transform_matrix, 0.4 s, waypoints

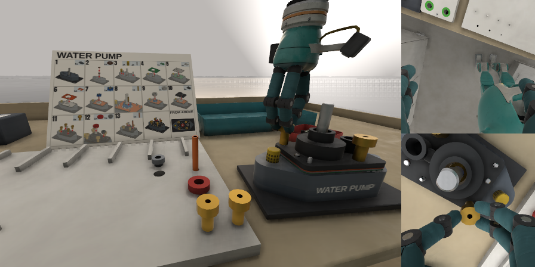R 378 -326 111, -1 0 -100, -19 98 0, 15, tips 0 -17 144, 12 16 146, -12 16 146. L 344 275 398, 0 0 -100, 0 -100 0, 126, tips 0 75 145, 12 -74 147, -12 -74 147. Base. Head -29 18. Camera 190 -45 189, 83 -45 -31, -48 -88 0
right matrix: -0.982 -0.190 -0.009 0.378 -0.190 0.982 0.001 -0.326 0.008 0.003 -1.000 0.111; gripper: 0.015; thumb: 0.000 -0.017 0.144; index: 0.012 0.016 0.146; middle: -0.012 0.016 0.146
left matrix: 1.000 0.002 0.000 0.344 0.002 -1.000 -0.001 0.275 0.000 0.001 -1.000 0.398; gripper: 0.126; thumb: 0.000 0.075 0.145; index: 0.012 -0.074 0.147; middle: -0.012 -0.074 0.147
base: 0.000 0.000 0.000
head: -0.499 0.319

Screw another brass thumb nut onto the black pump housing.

right matrix: -0.801 0.598 -0.008 0.376 0.598 0.801 -0.002 -0.325 0.006 -0.007 -1.000 0.112; gripper: 0.000; thumb: 0.000 -0.003 0.138; index: 0.012 0.006 0.142; middle: -0.012 0.004 0.142
head: -0.496 0.317
